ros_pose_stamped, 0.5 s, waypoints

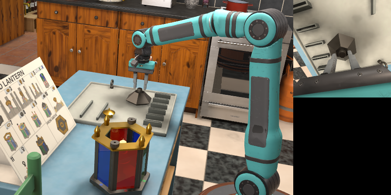R 454 -478 83, 0 0 -100, 93 -36 0, 35. Camera 789 1118 731, -21 -89 -39, -98 19 8
pose: {position: {x: 0.4538, y: -0.4782, z: 0.0831}, orientation: {x: -0.824, y: -0.567, z: 0.000, w: 0.002}}
gripper: {position: 0.0351}

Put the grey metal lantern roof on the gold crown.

pose: {position: {x: 0.4538, y: -0.4781, z: 0.0691}, orientation: {x: -0.824, y: -0.567, z: 0.000, w: 0.002}}
